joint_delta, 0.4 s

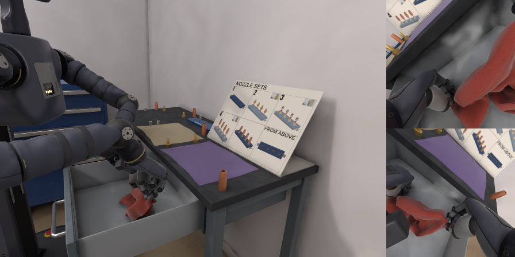R joints 31 63 -48 118 51 -64 27, 461 -258 763, -13 -5 -99, 92 37 -14, 0, tips 15 41 123, 24 53 125, 6 46 124, -10 43 56, -22 42 51. L joints 60 -3 -107 88 28 -97 124, 420 -84 665, 0 0 -100, -93 -37 0, 0, tips 14 -37 124, 24 -51 125, 6 -46 125, -10 -42 56, -22 -42 51. Torso joints 614. Base. Camera 496 -831 1147, 15 94 -30, 99 -14 3

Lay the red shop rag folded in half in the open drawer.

R501500500501501499500500t501512496i499494497m500496497r500500500l500500500 L486508526514482479481500t502487495i498507497m499506497r500498499l501501500 B500500500
